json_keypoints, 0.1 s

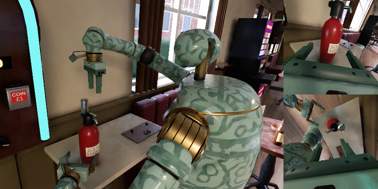R 477 6 401, 2 -2 -100, 89 -45 2, 60. L 471 113 121, 37 -93 0, -93 -37 -1, 110. Base. Camera 3 649 647, 35 -88 -32, -92 -38 6
{"right": {"points": [474.8, 8.7, 521.2, 441.2, 24.5, 400.4, 512.3, -11.6, 402.2]}, "left": {"points": [427.1, 224.6, 120.6, 411.0, 89.2, 120.3, 531.5, 136.8, 121.6]}, "base": [0.0, 0.0, 0.000]}

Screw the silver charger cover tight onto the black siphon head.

{"right": {"points": [465.1, 9.0, 524.8, 430.4, 24.7, 404.2, 501.5, -11.4, 405.4]}, "left": {"points": [424.2, 234.2, 119.7, 407.7, 98.8, 119.8, 528.4, 146.1, 121.0]}, "base": [-0.1, 0.0, 0.000]}
